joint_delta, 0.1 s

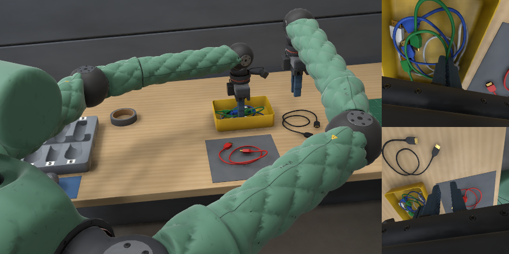R joints 92 23 -80 61 86 -100 93, 1009 -147 182, 0 0 -100, -82 -57 0, 20. L joints 90 13 -94 50 92 -87 -18, 1041 57 44, 0 0 -100, -82 -57 0, 4. Torso joints 534. Camera -272 -603 827, 73 48 -49, 52 -85 -7

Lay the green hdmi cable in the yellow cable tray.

R500501500501500500500500 L492505501518496506514496
